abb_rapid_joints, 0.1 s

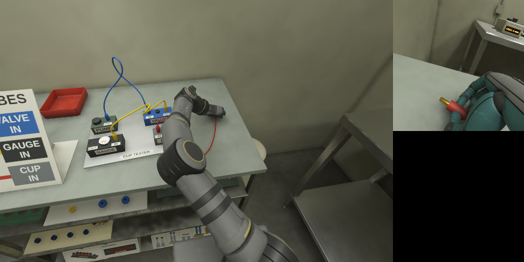R joints -41 63 -60 67 3 61 121, 625 -51 3, 43 -18 -88, -30 -95 5, 2, tips 14 28 89, 15 49 91, 5 37 59. Torso joints 435. Base. Head -10 46. Camera 20 145 558, 68 -12 -72, -17 -98 0
MoveAbsJ [-40.8,62.8,-59.5,67.0,3.2,61.1,121.4], vmax, fine, tool0;
g_MoveTo 1.9;
Set_thumb [14.4,28.2,88.6];
Set_index [15.4,48.8,90.6];
Set_middle [5.5,36.7,58.5];
Set_torso [435.1];
Set_base [0.0,0.0,0.0];
Set_head [-10.1,46.0];

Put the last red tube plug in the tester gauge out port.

MoveAbsJ [-43.8,58.0,-60.5,70.2,1.5,61.1,117.3], vmax, fine, tool0;
g_MoveTo 0.0;
Set_thumb [16.4,43.7,81.7];
Set_index [18.3,32.7,81.6];
Set_middle [5.5,36.7,55.8];
Set_base [0.1,0.1,0.0];
Set_head [-10.0,45.9];
